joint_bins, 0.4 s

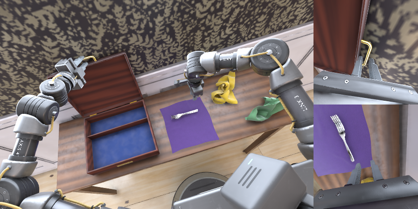R joints 107 2 -118 76 -67 23 74, 587 -65 82, 1 0 -100, 100 0 1, 29. L joints 125 60 -111 93 -28 -2 25, 717 383 403, 89 -34 -30, 32 1 95, 19. Torso joints 608. Base. Camera 128 146 883, 51 -1 -86, -26 -95 -15

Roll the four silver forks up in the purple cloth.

128 128 128 129 128 128 129 67 137 138 130 140 118 128 129 44 128 128 128 128
